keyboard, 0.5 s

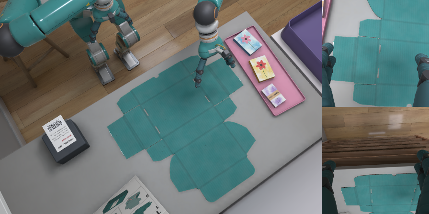R -164 934 574, 0 100 0, 83 0 55, 126, tips 0 -75 146, 12 74 147, -12 74 147. L 202 976 426, 25 85 -46, -82 -6 -56, 126, tips 0 75 145, 12 -74 147, -12 -74 147. Base. Camera 1948, 1 96 29, 100 -1 0

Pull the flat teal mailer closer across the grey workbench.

L> d2 s5 l1
